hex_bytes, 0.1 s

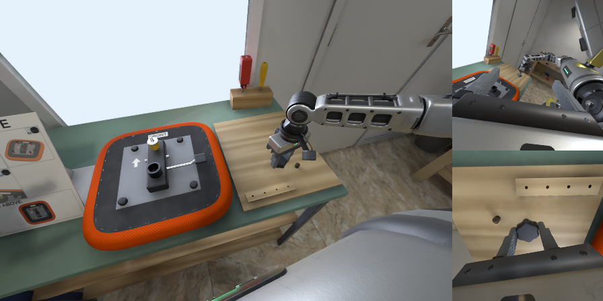R 176 458 339, 0 100 1, -88 0 -47, 43. L -346 102 43, 83 7 55, 55 -17 -82, 110. Base. Head -21 50. Camera 518, 0 77 64, 100 0 0

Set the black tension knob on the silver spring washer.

7CD847739801800684B3A800800800800800800000800800800800800
